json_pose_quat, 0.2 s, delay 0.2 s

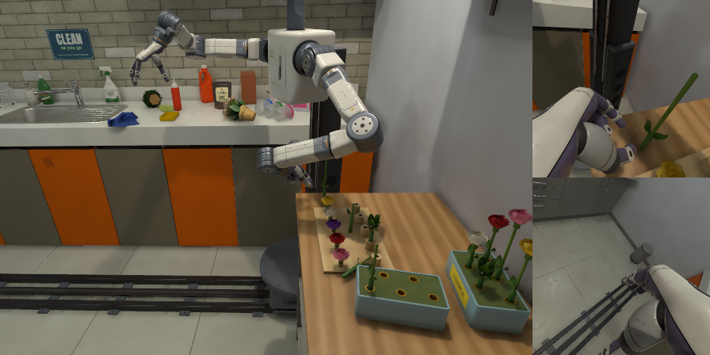R 617 -96 440, 0 0 -100, 100 0 0, 96, tips 15 -12 123, 21 106 124, 4 106 125, -13 107 122, -28 104 102. L 148 323 91, -61 35 -71, 45 89 5, 14, tips 16 -26 124, 16 -68 125, 6 -43 74, -10 -40 66, -22 -39 59. Camera 708 1281 670, -33 -83 -45, -92 38 -2
{"right": {"position": [0.617, -0.096, 0.440], "rotation": [0.000, -0.707, -0.707, 0.000], "gripper": 0.096, "thumb": [0.015, -0.012, 0.123], "index": [0.021, 0.106, 0.124], "middle": [0.004, 0.106, 0.125], "ring": [-0.013, 0.107, 0.122], "little": [-0.028, 0.104, 0.102]}, "left": {"position": [0.148, 0.323, 0.091], "rotation": [0.365, -0.204, -0.902, -0.110], "gripper": 0.014, "thumb": [0.016, -0.026, 0.124], "index": [0.016, -0.068, 0.125], "middle": [0.006, -0.043, 0.074], "ring": [-0.010, -0.040, 0.066], "little": [-0.022, -0.039, 0.059]}}

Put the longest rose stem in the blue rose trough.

{"left": {"position": [0.138, 0.325, 0.083], "rotation": [0.369, -0.223, -0.897, -0.096], "little": [-0.021, -0.039, 0.059]}}
